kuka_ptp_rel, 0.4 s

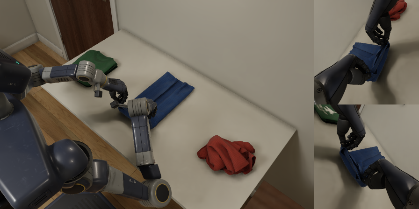R joints 37 51 -67 107 42 -83 18, 484 -73 903, 0 0 -100, 84 54 0, 0, tips 17 44 124, 21 58 125, 5 56 125, -12 52 122, -28 54 109. L joints 41 59 -78 110 45 -78 30, 473 71 903, 0 0 -100, -87 49 0, 0, tips 16 -44 124, 20 -58 125, 4 -53 125, -13 -51 122, -27 -53 109. Torso joints 534. Base. Camera -24 -636 1897, 47 44 -77, 69 -72 0

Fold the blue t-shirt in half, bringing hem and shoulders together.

R: PTP_REL {A1 -4.23, A2 4.78, A3 3.57, A4 -7.81, A5 3.40, A6 1.73, A7 -2.17}
L: PTP_REL {A1 -3.73, A2 3.10, A3 4.06, A4 -7.46, A5 3.50, A6 1.30, A7 -3.72}
SET_torso({t1 -1.0})
